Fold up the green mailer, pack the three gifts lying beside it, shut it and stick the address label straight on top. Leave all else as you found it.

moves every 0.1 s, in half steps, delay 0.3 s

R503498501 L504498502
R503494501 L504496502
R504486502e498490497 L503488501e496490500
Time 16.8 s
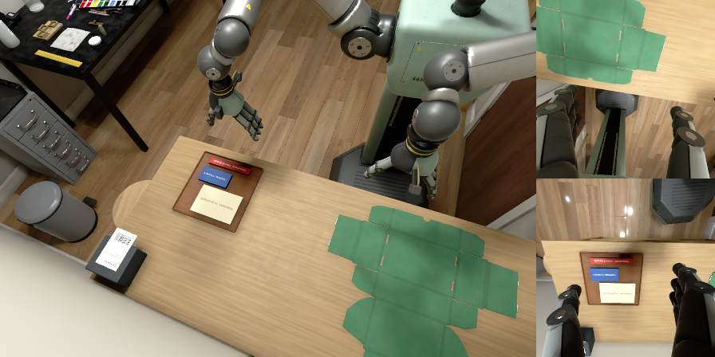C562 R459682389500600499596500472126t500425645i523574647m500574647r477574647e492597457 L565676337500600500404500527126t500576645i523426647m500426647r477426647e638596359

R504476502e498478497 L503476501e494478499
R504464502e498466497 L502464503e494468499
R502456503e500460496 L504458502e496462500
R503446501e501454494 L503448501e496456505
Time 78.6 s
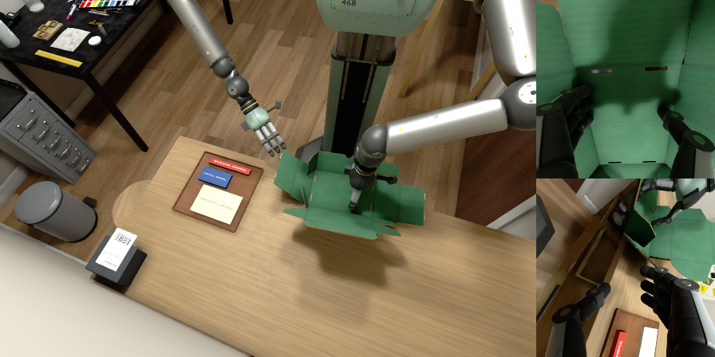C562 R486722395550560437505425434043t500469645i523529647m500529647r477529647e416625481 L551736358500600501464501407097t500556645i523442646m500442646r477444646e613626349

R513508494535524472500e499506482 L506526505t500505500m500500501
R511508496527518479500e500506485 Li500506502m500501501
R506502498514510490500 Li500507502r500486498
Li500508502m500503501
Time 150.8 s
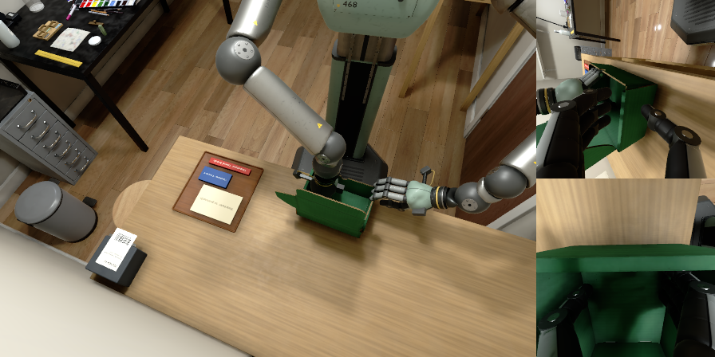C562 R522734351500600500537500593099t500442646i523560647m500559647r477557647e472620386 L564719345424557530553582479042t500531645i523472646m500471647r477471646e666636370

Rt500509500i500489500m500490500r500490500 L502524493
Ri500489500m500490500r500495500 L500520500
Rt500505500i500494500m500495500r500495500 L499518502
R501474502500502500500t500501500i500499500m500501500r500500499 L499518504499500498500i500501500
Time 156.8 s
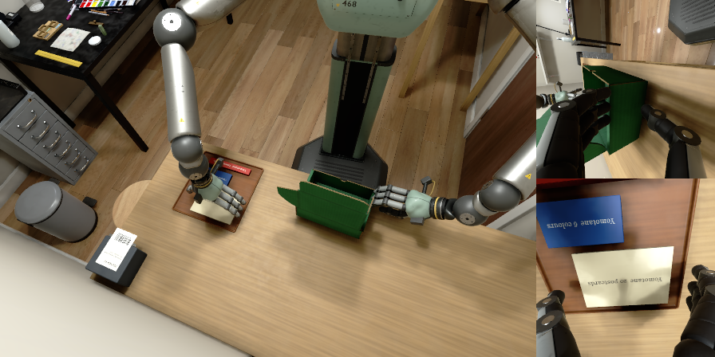C562 R436733351500600500593500462126t500408634i523591635m500590636r477591635e434622414 L565725342424555535550583476043t500531645i523471647m500471646r477471646e660639367

Rt500498499i500499501r500501500
Rt500505503i500495503m500498501r500496502
Rt500512507i500492505m500493504r500492505
Rt500518509i500488506m500490505r500489506
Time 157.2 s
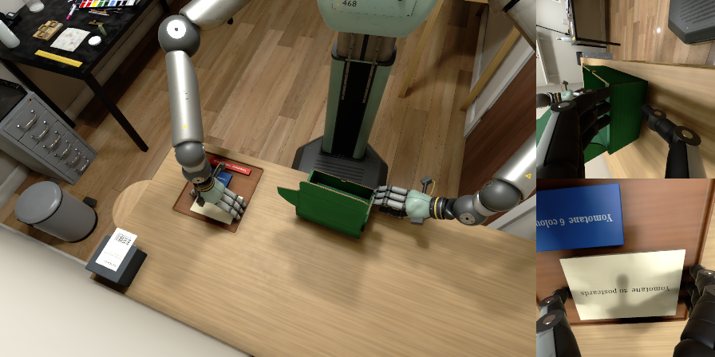C562 R436736352500600499593499462126t500410635i523590636m500589636r477590636e434624414 L565725342424555534550583476043t500531645i523471646m500471646r477471646e660639367

R501500502t500520508i500487506m500489505r500488506
Rt500518507i500487506m500489506r500488506
Rt500516506i500487506m500489505r500488505 Lm500509499
hold
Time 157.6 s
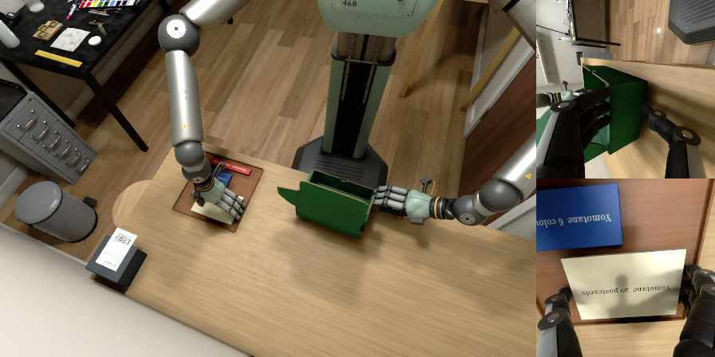C562 R436736351501600499593498462126t500419641i523585639m500585639r477586639e434624414 L565725342424555534550583476043t500531645i523471646m500471646r477471646e660639367

R497504503t500516506i500487506m500489505r500488506
Rt500515506i500488506r500489505
R495502504t500512505i500489506m500491505r500491505
R493500504t500509504i500491505m500493504r500492504
R487500506t500505502i500493503m500495503r500495503
R481502508t500502501i500495502m500497502r500497502
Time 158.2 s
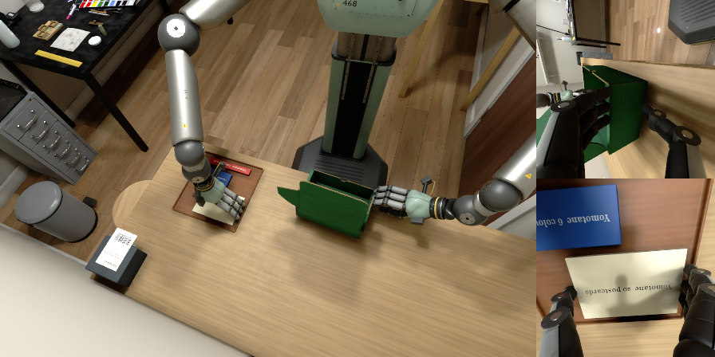C562 R436736351501600499593498462126t500421642i523584641m500584640r477584640e434623414 L565725342424555534550583476043t500531645i523471646m500471647r477471646e660639367

Rt500499500i500497501m500499501r500498501
R495504504t500498499i500498501m500499500r500499500
R499504502t500498499m500499500r500499500
R502506501t500498499i500499501m500500499 Li500511498
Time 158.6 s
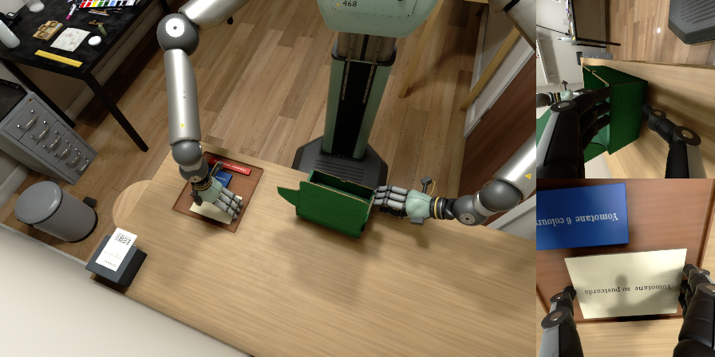C562 R434736352501600499593499462126t500419641i523584641m500584640r477584640e433623415 L565725342424555534550583476043t500531645i523471646m500471647r477471646e660639367

R502508501r500500501
R500508500t500502501m500500501
Rr500499501
Rt500504502i500497501m500498501r500497501
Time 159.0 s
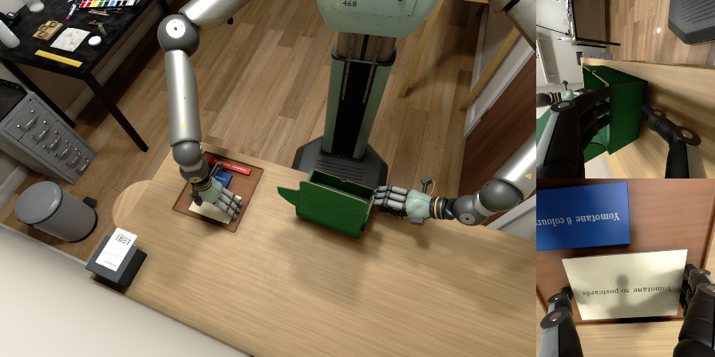C562 R434737352500600500593500462126t500415640i523584640m500585639r477585640e434624414 L565725342424555534550583476043t500531645i523471647m500471647r477471646e660639367

Ri500497502m500497501
Rt500503501m500498501r500498501
Rt500506503i500497502r500498502
R501504502t500514506i500494503m500495503r500494503
R501502502t500522509i500489505m500490505r500489505
Rt500526509i500487505m500488505r500488505
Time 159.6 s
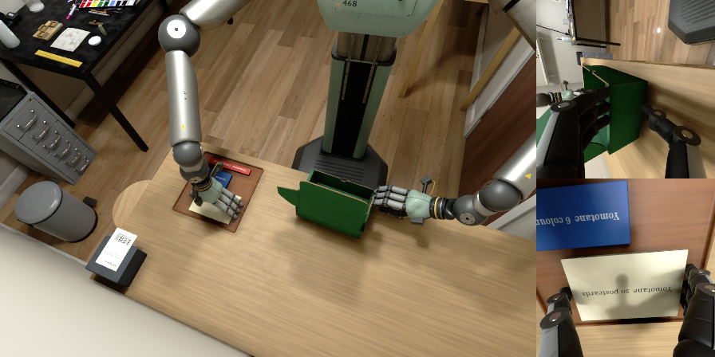C562 R434737352501600500593499462126t500416640i523585641m500585640r477585640e434624414 L565725342424555534550583476043t500531645i523471646m500471647r477471646e660639367

Ri500487505
Rm500489505r500488505
hold
R500502500m500489505
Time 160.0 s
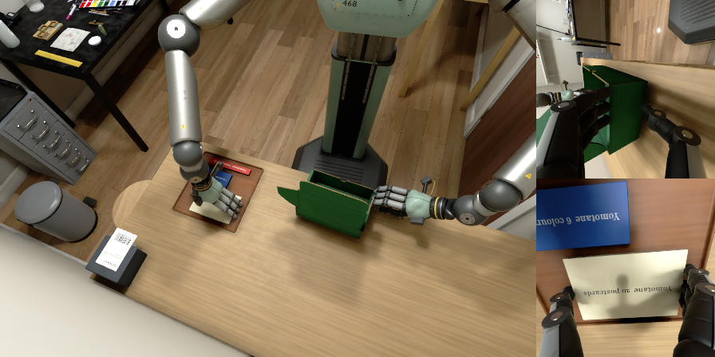C562 R434736352500600500593500462126t500420642i523583641m500583641r477583641e434624414 L565725342424555534550583476043t500531645i523471646m500471647r477471646e660639367

R500492500
R501476502
R502448499
R505426503
R522422510e482452516
